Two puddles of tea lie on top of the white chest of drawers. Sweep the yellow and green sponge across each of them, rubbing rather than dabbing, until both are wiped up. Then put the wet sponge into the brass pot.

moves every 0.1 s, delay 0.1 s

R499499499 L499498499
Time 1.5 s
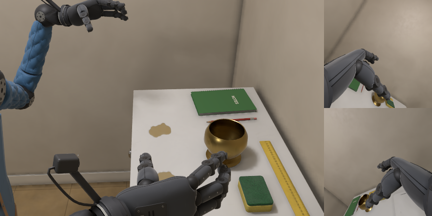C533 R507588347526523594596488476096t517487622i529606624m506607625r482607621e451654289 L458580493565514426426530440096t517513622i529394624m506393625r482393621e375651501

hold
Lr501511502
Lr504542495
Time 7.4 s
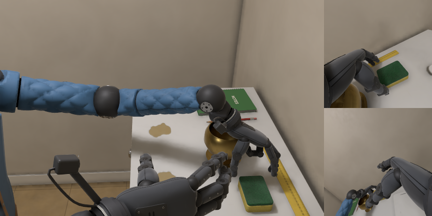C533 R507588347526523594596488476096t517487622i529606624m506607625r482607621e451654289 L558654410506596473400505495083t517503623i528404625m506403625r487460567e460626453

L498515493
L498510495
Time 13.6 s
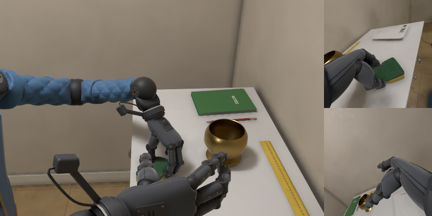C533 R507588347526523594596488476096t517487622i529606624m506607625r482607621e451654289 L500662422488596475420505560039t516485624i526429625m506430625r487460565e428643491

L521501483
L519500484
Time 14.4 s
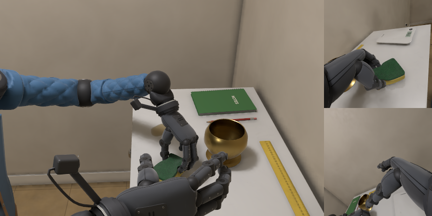C533 R507588347526523594596488476096t517487622i529606624m506607625r482607621e451654289 L507654426488596475420505560039t517485624i526429625m506430626r487460565e433639490

L492496551
L497498553
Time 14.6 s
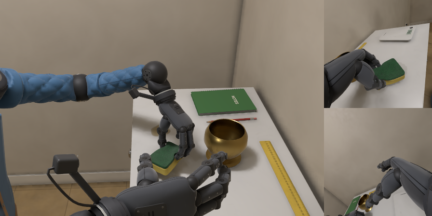C533 R507588347526523594596488476096t517487622i529606624m506607625r482607621e451654289 L505654437488596475420505560039t517485624i526429625m506430626r487460565e428637495

L503498553
L509500551
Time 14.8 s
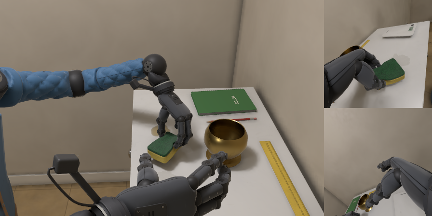C533 R507588347526523594596488476096t517487622i529606624m506607625r482607621e451654289 L506653449488596475420505560039t517485624i526429625m506430626r487460565e425635498

L513501547
L513506541
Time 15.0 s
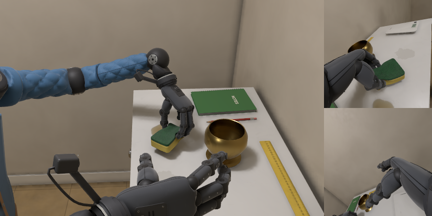C533 R507588347526523594596488476096t517487622i529606624m506607625r482607621e451654289 L509654460488596475420505560039t517485624i526429625m506430626r487460565e426634498

L510512532
L507517522
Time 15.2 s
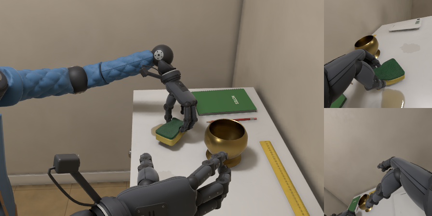C533 R507588347526523594596488476096t517487622i529606624m506607625r482607621e451654289 L512657468487596475420505560039t517485624i526429625m506430626r487460565e427634497

L504516514
L496510510
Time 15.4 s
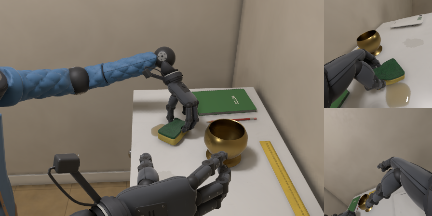C533 R507588347526523594596488476096t517487622i529606624m506607625r482607621e451654289 L513661471487596475420505560039t517485624i526429625m506429626r487460565e427634497

L487504511
L480502515
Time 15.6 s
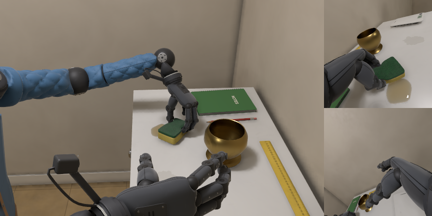C533 R507588347526523594596488476096t517487622i529606624m506607625r482607621e451654289 L511661473488596475420506560039t517484624i526428625m506429626r487460565e425634498

L476501517
L474501517
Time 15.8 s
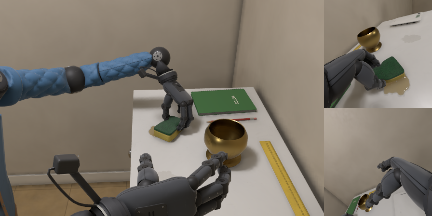C533 R507588347526523594596488476096t517487622i529606624m506607625r482607621e451654289 L507661477488596475420506560039t517484624i526428625m506429626r487460565e420634501

L474501517
L477501514e481494511
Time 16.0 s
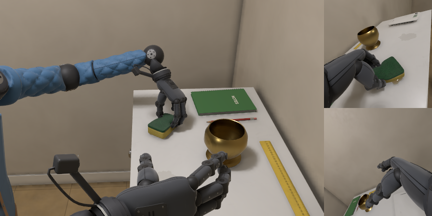C533 R507588347526523594596488476096t517487622i529606624m506607625r482607621e451654289 L501661481488596475420506560039t517484624i526428625m506429626r487460565e415634504

L481501510
L484501499
